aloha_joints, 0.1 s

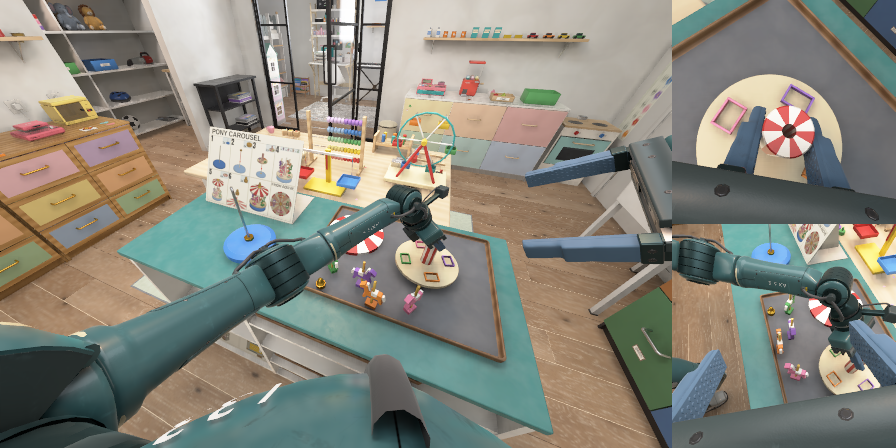R joints 68 81 -38 131 -61 61 -26, 364 -179 398, 35 73 -58, 94 -29 20, 110. L joints 59 -11 -51 49 -129 60 -22, 591 -171 116, 28 -58 -77, -90 -43 0, 33. Torso joints 382. Base. Camera 112 16 558, 74 14 -66, 19 -98 0
[1.028, -0.198, -0.892, 0.855, -2.246, 1.051, -0.379, 0.30, 1.180, 1.414, -0.656, 2.289, -1.062, 1.073, -0.459, 1.00, 0.382, 0.000, 0.000, 0.000]

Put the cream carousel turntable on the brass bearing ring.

[1.066, -0.138, -0.881, 0.991, -2.267, 1.144, -0.249, 0.20, 1.181, 1.414, -0.655, 2.289, -1.062, 1.073, -0.457, 1.00, 0.382, 0.000, 0.000, 0.000]
